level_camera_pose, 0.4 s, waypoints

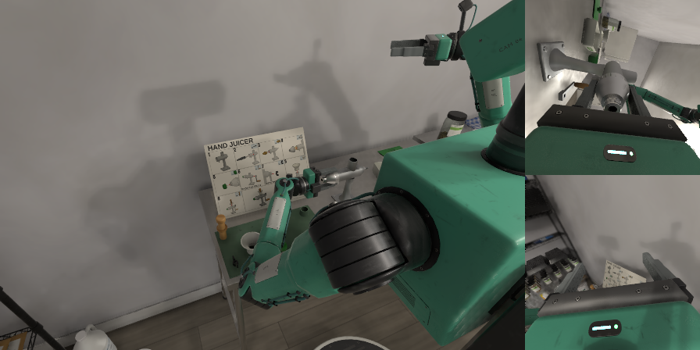R 364 179 812, -93 10 35, 36 5 93, 110. L 265 650 844, 93 0 36, -2 -100 5, 58. Base. Camera 796, -1 60 80, 100 1 0
R591545453407510535536505593110 L566663461593500536498400505058 B500500500

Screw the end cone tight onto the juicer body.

L566662461593500536528435429045
